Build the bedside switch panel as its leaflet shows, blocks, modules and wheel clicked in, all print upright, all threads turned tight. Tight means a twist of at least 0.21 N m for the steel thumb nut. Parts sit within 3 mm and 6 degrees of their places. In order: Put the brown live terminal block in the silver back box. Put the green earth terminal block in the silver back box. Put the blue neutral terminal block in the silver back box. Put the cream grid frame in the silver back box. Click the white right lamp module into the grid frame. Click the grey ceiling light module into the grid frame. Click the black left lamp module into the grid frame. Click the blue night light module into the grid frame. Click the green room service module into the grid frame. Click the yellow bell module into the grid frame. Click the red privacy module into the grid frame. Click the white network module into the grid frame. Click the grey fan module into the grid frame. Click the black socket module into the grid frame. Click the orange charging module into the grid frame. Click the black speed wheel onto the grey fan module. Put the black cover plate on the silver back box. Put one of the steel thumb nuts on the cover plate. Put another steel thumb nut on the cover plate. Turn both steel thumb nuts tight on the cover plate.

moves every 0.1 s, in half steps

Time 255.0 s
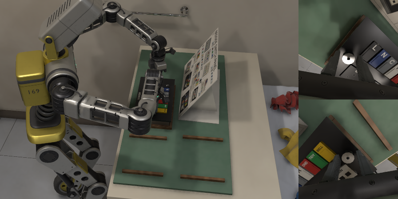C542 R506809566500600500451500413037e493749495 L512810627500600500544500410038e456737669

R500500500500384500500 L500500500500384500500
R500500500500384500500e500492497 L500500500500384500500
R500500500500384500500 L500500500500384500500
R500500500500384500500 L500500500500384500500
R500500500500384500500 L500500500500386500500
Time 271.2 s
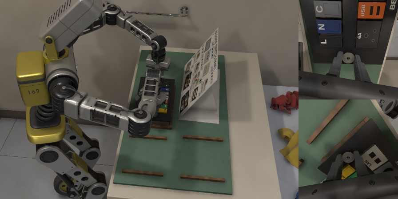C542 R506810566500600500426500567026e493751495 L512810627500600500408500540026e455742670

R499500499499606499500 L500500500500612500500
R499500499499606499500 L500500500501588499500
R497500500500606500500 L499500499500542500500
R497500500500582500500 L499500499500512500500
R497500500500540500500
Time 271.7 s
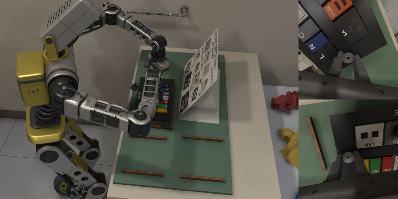C542 R506810566500600500503500600026e493753495 L512810627500600500439500579025e455742670

hold
hold
R497500500500536500500e501494504 L499500499500536500500
R497500500500568500500 L499500499500568500500
R500500500500550500500 L499500499500550500500
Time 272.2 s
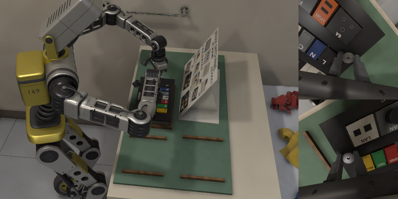C542 R505810566500600500534500594025e493752495 L512810627500600500464500593025e455742670

L497500500500520500500
hold
hold
R501500499500536500500
R501500499500566500500
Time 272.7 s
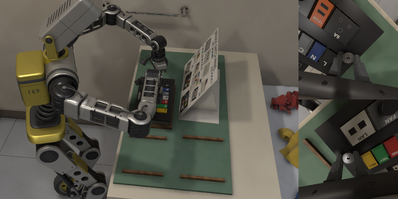C542 R505810566500600500546500589025e493753495 L512810627500600500467500595025e455742670

R501500499500548500500
hold
R501500499500506500500
hold
R501500499500504500517 L499500501500502500517
hold
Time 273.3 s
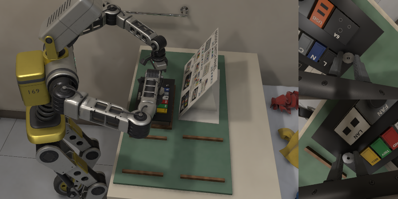C542 R506810566500600500563500578034e493753495 L512810627500600500468500595034e455742670

hold
L500500500
hold
hold
R499478501 L500478500
R497452500 L500452500
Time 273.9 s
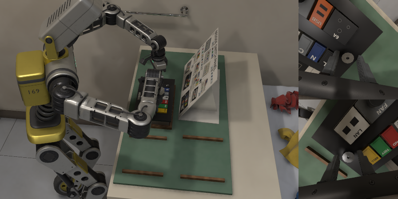C542 R506808566500600500564500577042e493753495 L512808627500600500469500595042e455741670

R496428499e503458497 L496428499
R490414493 L489414500
R477410486 L473410499
R463418481 L458418501e475454520
R456446476 L449446501
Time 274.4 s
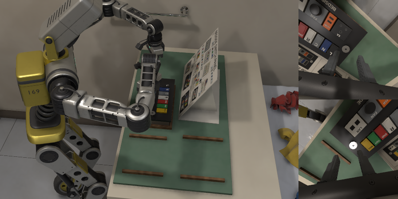C542 R501786563500600500564500577042e492742492 L507786627501600500469500595042e451731674

R457474475 L452474501
R476492485 L470492499
R493498496
hold
hold
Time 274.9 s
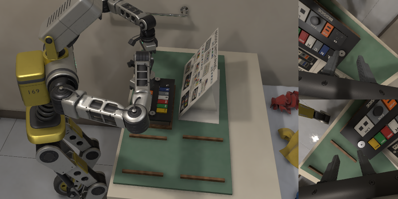C542 R495782559500600500564500577042e491740488 L500782627501600500468500595042e447729677

hold
hold
hold
hold
hold
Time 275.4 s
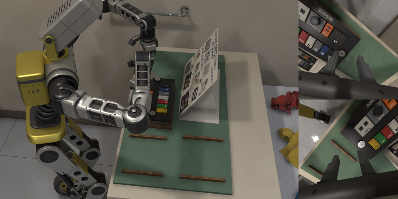C542 R495782559500600500564500577042e491740488 L500782627500600500468500595042e447729677

hold
hold
hold
hold
hold
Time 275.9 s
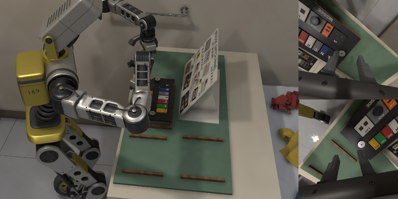C542 R495782559500600500564500577042e491740488 L500782627500600500468500595042e447729677

done
